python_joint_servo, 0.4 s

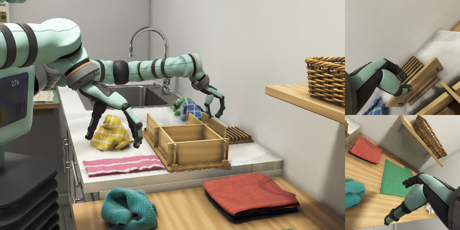R joints 108 76 -75 126 -131 95 -131, 463 -167 203, 0 0 -100, 100 0 0, 81, tips 13 -10 103, 18 89 104, 3 90 105. L joints 53 73 -30 86 80 -94 80, 587 470 93, 0 0 -100, -84 -54 0, 18, tips 13 -24 104, 18 -55 105, 3 -54 105. Torso joints 240. Base. Camera 721 -806 443, -21 94 -27, 97 23 3
right.servo_j([1.877, 1.325, -1.317, 2.199, -2.283, 1.658, -2.295])
right.gripper.move(0.081)
right.move_thumb(0.013, -0.010, 0.103)
right.move_index(0.018, 0.089, 0.104)
right.move_middle(0.003, 0.090, 0.105)
left.servo_j([0.924, 1.276, -0.530, 1.494, 1.398, -1.645, 1.403])
left.gripper.move(0.018)
left.move_thumb(0.013, -0.024, 0.104)
left.move_index(0.018, -0.055, 0.105)
left.move_middle(0.003, -0.054, 0.105)
torso.move(0.240)
base.move(0.000, 0.000, 0.000)

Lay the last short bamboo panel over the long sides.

left.servo_j([0.898, 1.266, -0.535, 1.496, 1.368, -1.613, 1.402])
left.gripper.move(0.002)
left.move_thumb(0.014, -0.037, 0.101)
left.move_index(0.018, -0.046, 0.103)
left.move_middle(0.003, -0.049, 0.103)
